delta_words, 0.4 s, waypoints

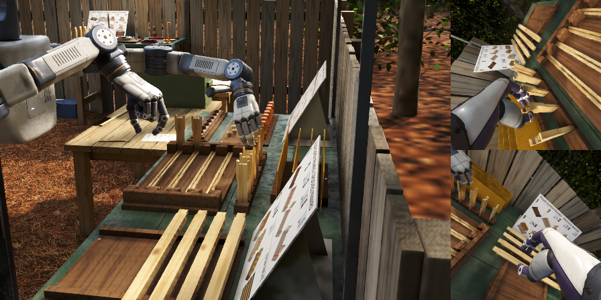R -186 347 1258, 0 100 0, 98 0 -18, 28, tips 15 25 124, 24 68 126, 6 68 125, -10 40 66, -21 39 59. L 75 476 1567, 34 94 -6, 17 0 99, 16, tips 15 -31 124, 24 -62 126, 6 -62 126, -10 -40 66, -22 -39 60. Base. Camera 603, 0 30 95, 100 0 0

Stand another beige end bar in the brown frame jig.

R left 1 away 1t500500500i499499500m500501500r500500500l500500500 L down 10 tipaway 0 close 16t500493500i500509500m500508500r500500500l500500500 B500500500
